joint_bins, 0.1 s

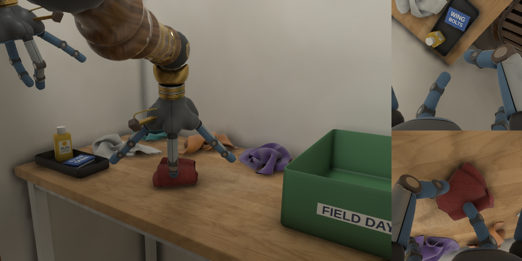R joints 2 -12 -24 94 -3 -72 -13, 447 -36 58, 17 11 -98, 81 55 20, 42, tips 0 -31 179, 146 0 158, 0 31 179, -143 0 160. L joints -3 -38 11 139 9 -86 75, 319 300 257, 26 0 -97, -17 -98 -4, 41, tips 0 30 179, 146 0 158, 0 -30 179, -144 0 160. Torso joints 692. Base. Camera -181 -481 339, 83 50 -25, 52 -86 0

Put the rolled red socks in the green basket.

128 129 128 124 128 131 128 54 128 128 128 128 128 128 128 128 128 128 128 128 128 128 128 128 128 128 128 53 128 128 128 128 128 128 128 128 128 128 128 128 128 128 128 128
